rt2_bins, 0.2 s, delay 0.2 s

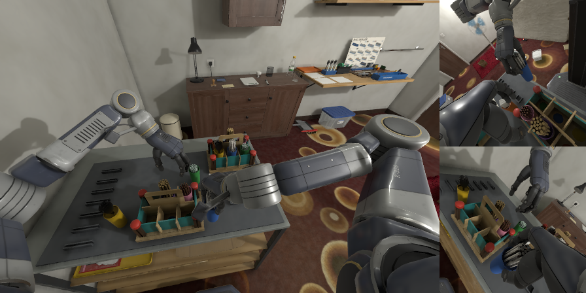R 354 -30 206, -4 8 -100, 91 41 0, 42, tips 15 17 124, 24 74 125, 6 74 125, -10 42 57, -22 42 51. L 474 89 240, -10 6 -99, 35 94 2, 58, tips 15 -10 124, 24 -83 125, 6 -83 125, -10 -40 66, -21 -39 60. Base. Camera 117 -14 648, 73 -12 -67, -16 -99 0

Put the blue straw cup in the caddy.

0 121 139 129 128 128 98 184 128 128 128 128 128 128 128 128 128 128 128 128 128 128 128 134 146 130 127 133 156 101 128 128 128 128 128 128 128 128 128 128 128 128 128 128 128 128 128 128
